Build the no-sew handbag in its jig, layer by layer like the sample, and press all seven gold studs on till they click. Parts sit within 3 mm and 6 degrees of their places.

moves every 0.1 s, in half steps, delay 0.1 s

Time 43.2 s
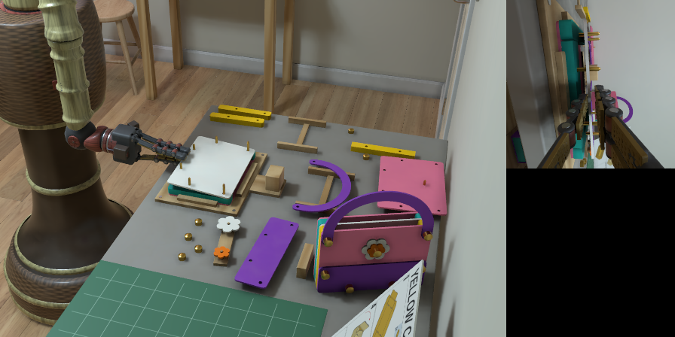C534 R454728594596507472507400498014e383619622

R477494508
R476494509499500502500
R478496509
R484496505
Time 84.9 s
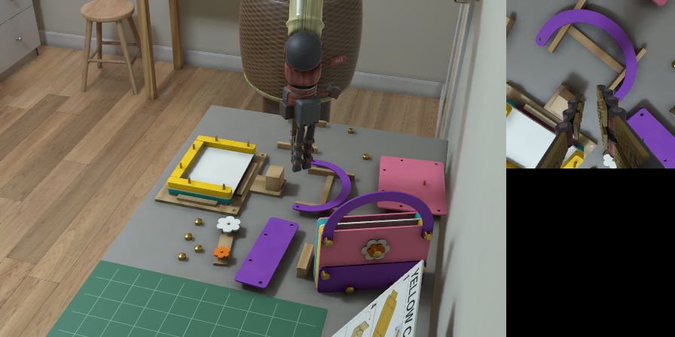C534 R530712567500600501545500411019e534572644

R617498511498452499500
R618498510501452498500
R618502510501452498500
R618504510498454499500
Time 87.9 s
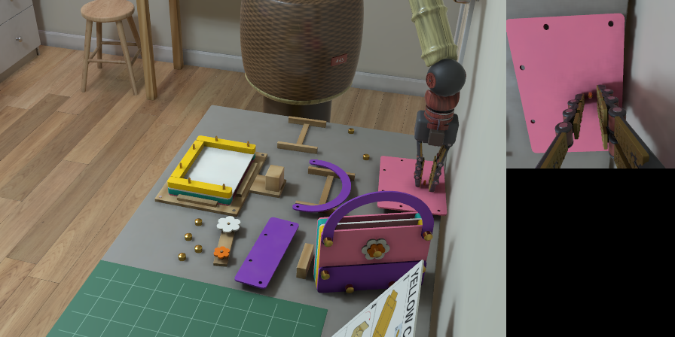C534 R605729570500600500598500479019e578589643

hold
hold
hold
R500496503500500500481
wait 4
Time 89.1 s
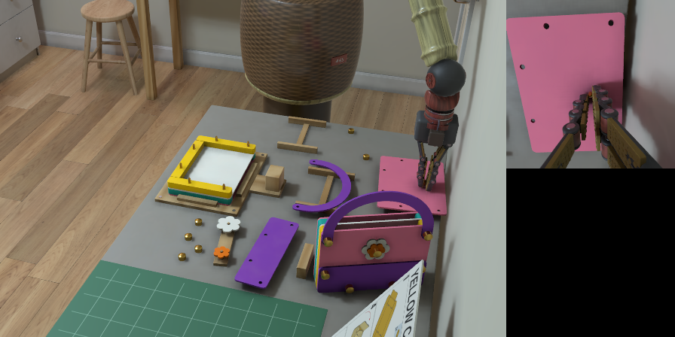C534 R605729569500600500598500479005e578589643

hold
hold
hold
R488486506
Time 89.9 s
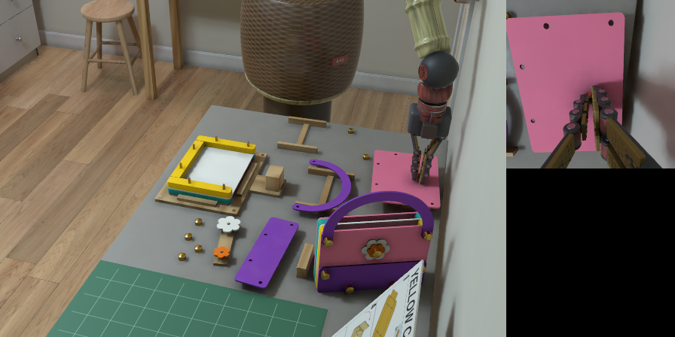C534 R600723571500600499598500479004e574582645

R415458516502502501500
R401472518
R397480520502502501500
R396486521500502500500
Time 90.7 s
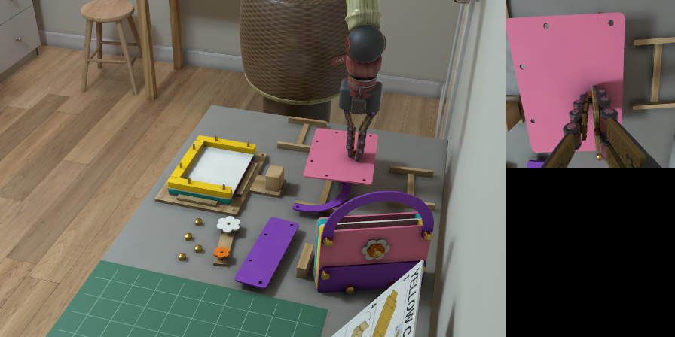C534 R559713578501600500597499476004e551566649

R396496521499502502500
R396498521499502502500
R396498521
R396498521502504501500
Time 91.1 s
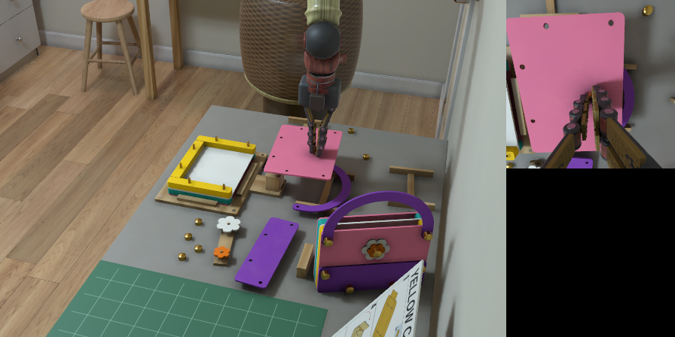C534 R536712582501600500597499475004e538563651

R396498521
R396500521499502502500
R396500521499502502500
R396500521
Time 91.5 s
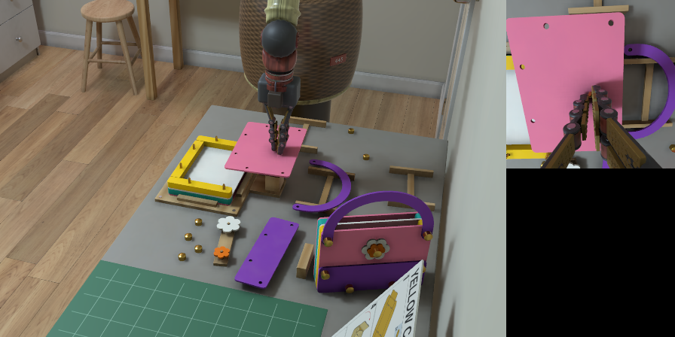C534 R512713586501600500596499473004e525564653

R397500520500502503500
R400500519500504503500
R405500518
R422500516
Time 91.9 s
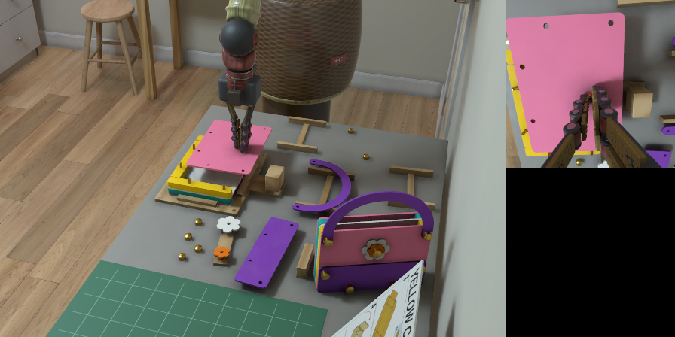C534 R489714590500600500596500471004e512565655

R445500513
R468496509
hold
R500496503
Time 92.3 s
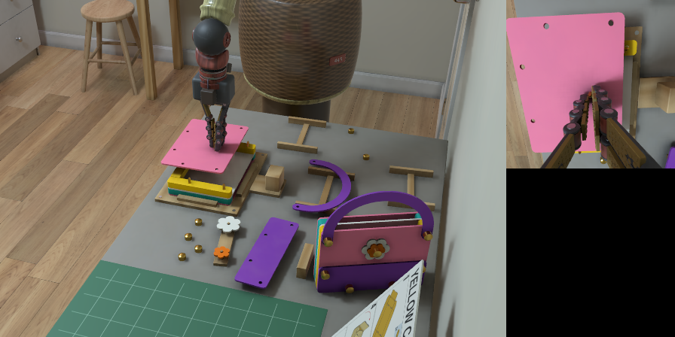C534 R476715592500600500596500471004e505567657

hold
hold
R491494518
R483494535
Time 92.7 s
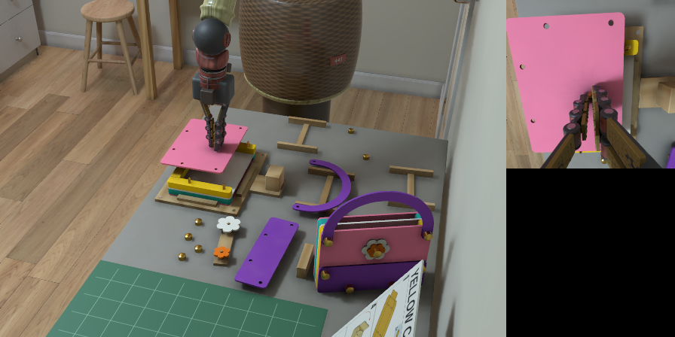C534 R476715592500600500596501471004e505567657

R484494538
R488494529501500498500
R495494516
hold
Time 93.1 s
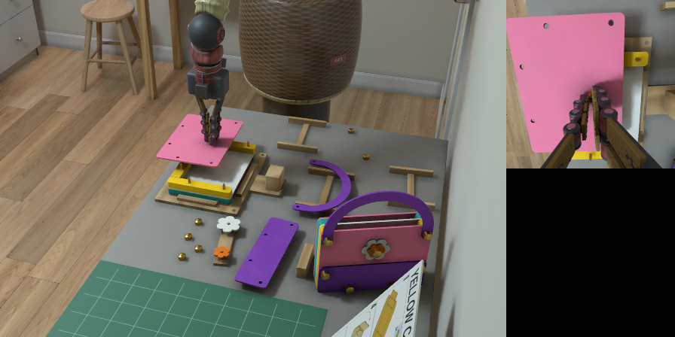C534 R473714599500600500596500471004e503565660

hold
hold
hold
R510496480
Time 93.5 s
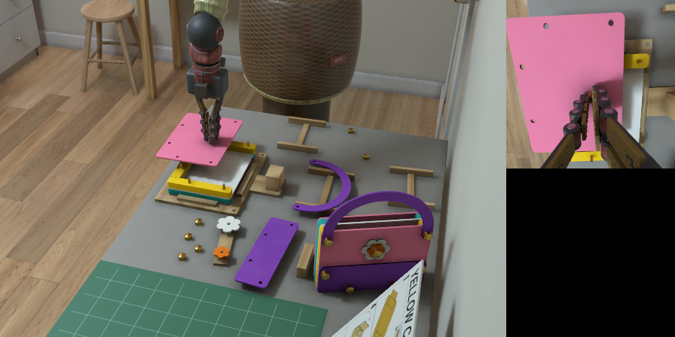C534 R473714599500600501596500471004e503565660

R522498454499500502500
R534500433
R539504429
R527504448
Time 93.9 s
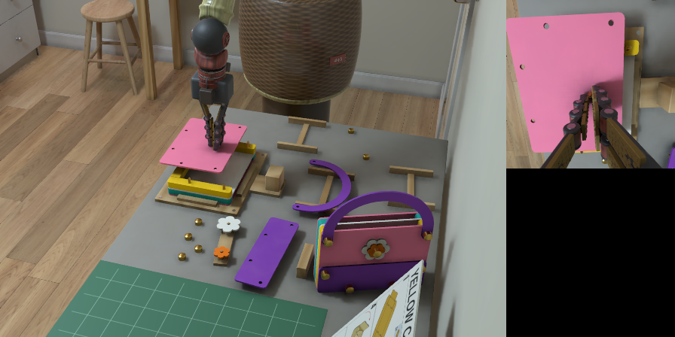C534 R477715590500600501596500471004e506568655

R514506478
R504506495
R500506503
R500506503
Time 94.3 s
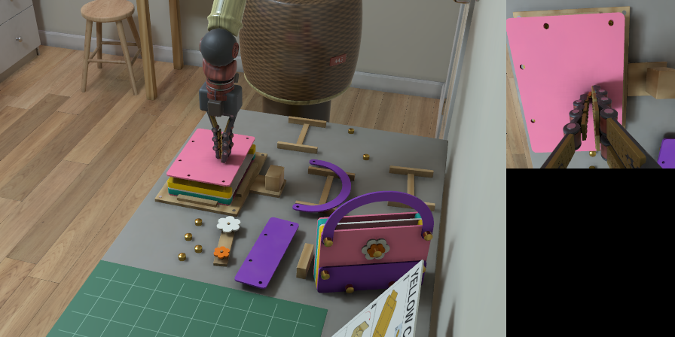C534 R481717582500600501596500471004e508572651

R502506501
hold
hold
hold
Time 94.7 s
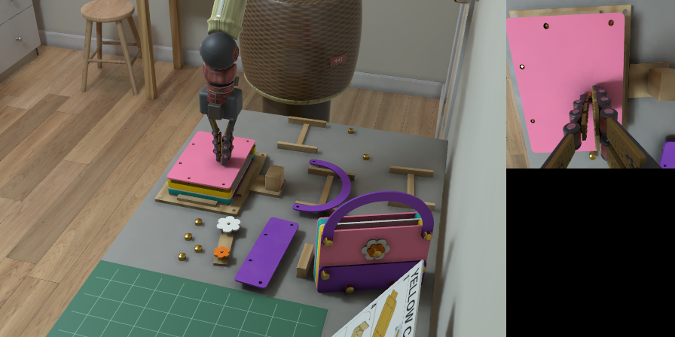C534 R481719582500600501596500471004e508574651

hold
hold
R502506504
R502514504
hold
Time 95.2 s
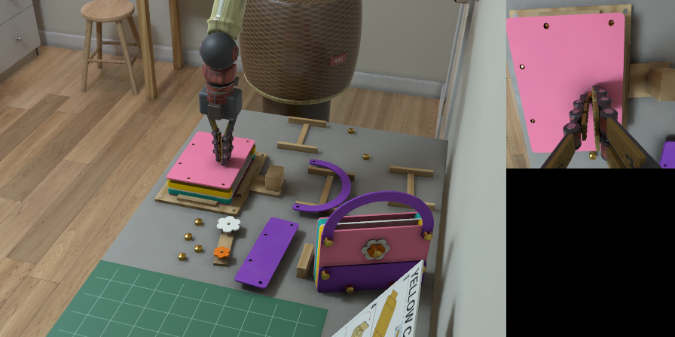C534 R481719583500600500596500471004e508574651

hold
hold
hold
hold
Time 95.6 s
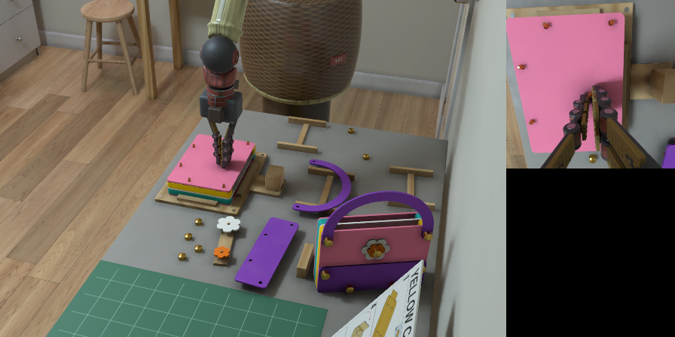C534 R481721583500600500596500471004e508575650

R500498503
hold
R502498504
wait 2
R500498503500500500514
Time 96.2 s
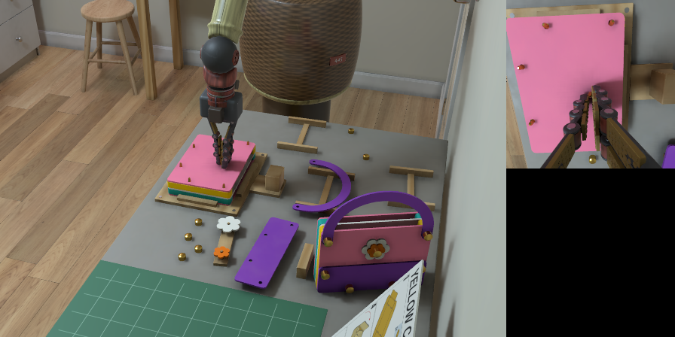C534 R481721583500600500596500471004e508575650

hold
hold
hold
hold
hold
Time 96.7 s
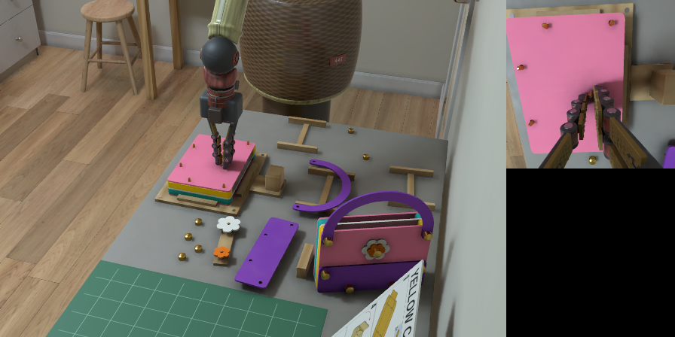C534 R481722583500600501596500471014e508576650

hold
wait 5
R500494503
R500492503
hold
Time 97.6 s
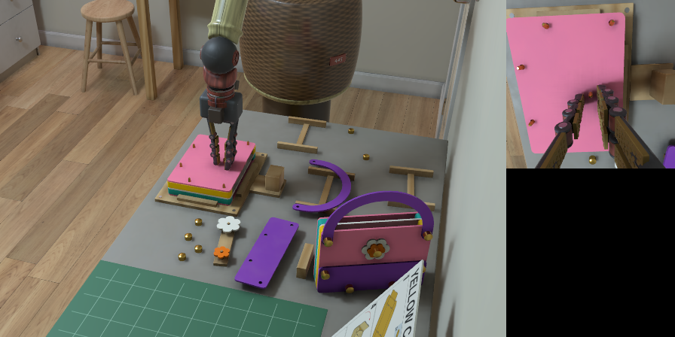C534 R481721583500600501596500471020e508576650

hold
hold
R510478503500500500524
R524460501500498500500
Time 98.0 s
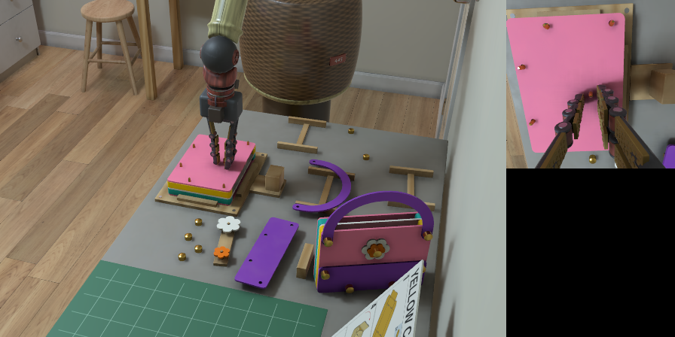C534 R481721583500600501596500471020e508575650

R556458495499494502500
R588470494500490500500
R606484493500486500500
R610494491500486500500
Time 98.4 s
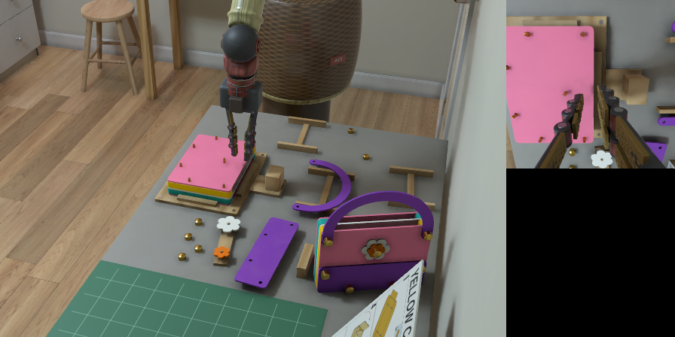C534 R495714581499600500597501476024e515569651

R609500492501486498500
R609502492501484498500
R609506492498484499500
R610506491498484499500
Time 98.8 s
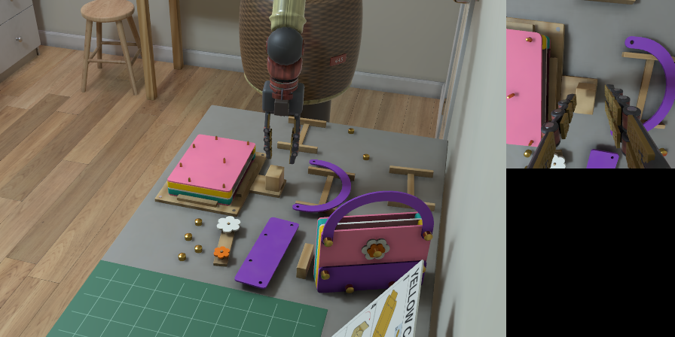C534 R520715579499600501599501487044e528567649

R609506492500484497500
R607508491501486498500
R602510492500488500500
R593508493498490499500
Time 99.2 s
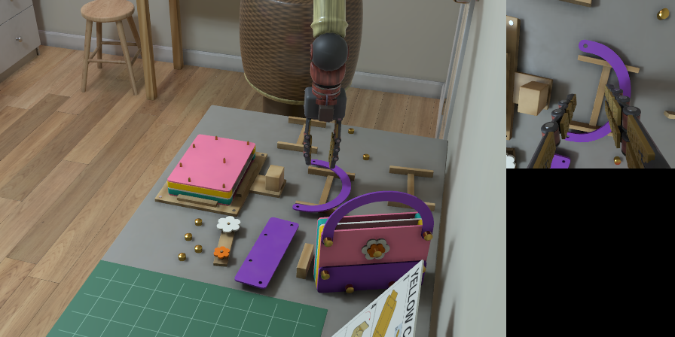C534 R544717576499600501600501498044e542569647

R571504496500492497500
R547502498
R523498500498498499500
hold
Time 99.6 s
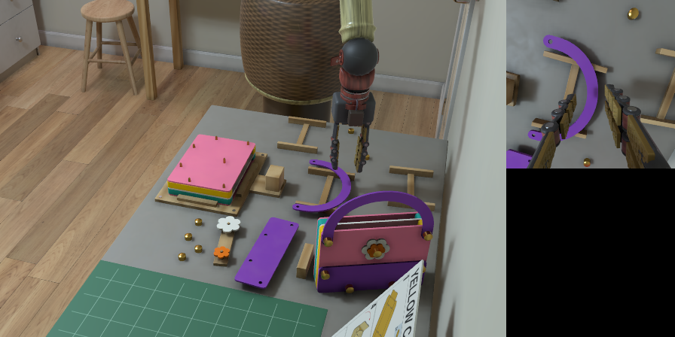C534 R557719575499600501600501503044e551572646

hold
hold
R502514501498502499500
R502532501
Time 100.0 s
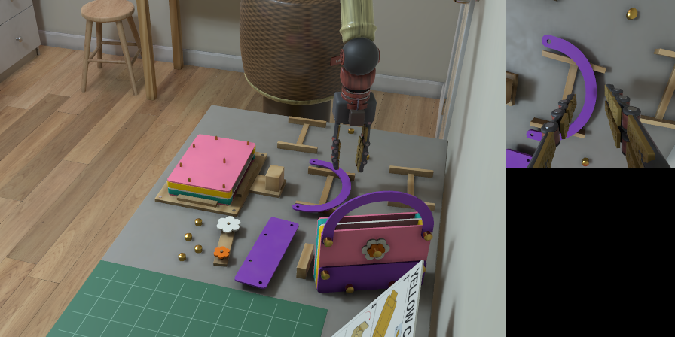C534 R558719575500600500600500504044e551572646

R502542504501502498500
R500540503
R500530503
R499518504
